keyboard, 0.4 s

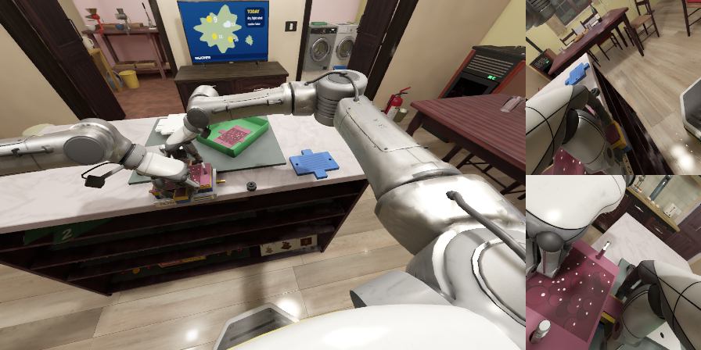R -261 416 446, 1 100 0, -98 1 -18, 18, tips 16 27 122, 17 75 123, 7 47 70, -11 44 62. L -236 414 314, 1 100 1, -98 1 -18, 19, tips 16 -26 122, 18 -75 123, 7 -47 70, -11 -44 62. Base. Head -19 46. Camera 465, 0 72 69, 100 0 0

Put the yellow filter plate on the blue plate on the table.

R> r8 w1 x15 middle 0 1 -1 ring 0 2 -2 L> d1 r8 x15 thumb 0 4 1 index -1 -4 2 middle 0 -1 -1 ring 0 -2 -2
